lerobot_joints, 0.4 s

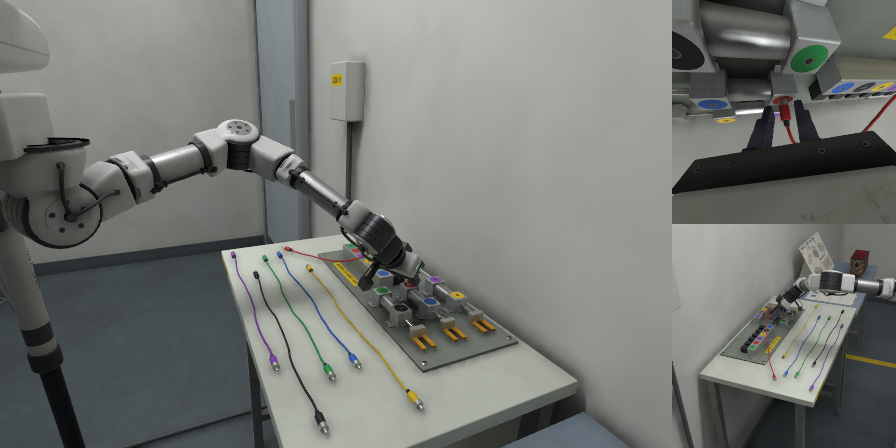R joints -32 104 116 93 -54 -66 -102, 911 -16 915, 63 32 -71, -43 90 2, 28. Torso joints 674. Base. Camera 431 -699 1335, 37 87 -33, 92 -38 1
{"j1.pos": -32.2, "j2.pos": 103.7, "j3.pos": 115.9, "j4.pos": 93.5, "j5.pos": -54.2, "j6.pos": -66.3, "j7.pos": -101.9, "grip.pos": 26, "t1.pos": 674.5, "forward.pos": 0.0, "left.pos": 0.0, "turn_left.pos": 0.0}

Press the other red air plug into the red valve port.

{"j1.pos": -32.6, "j2.pos": 105.3, "j3.pos": 115.5, "j4.pos": 96.0, "j5.pos": -55.2, "j6.pos": -67.7, "j7.pos": -102.6, "grip.pos": 26, "t1.pos": 676.5, "forward.pos": 0.0, "left.pos": 0.2, "turn_left.pos": 0.0}
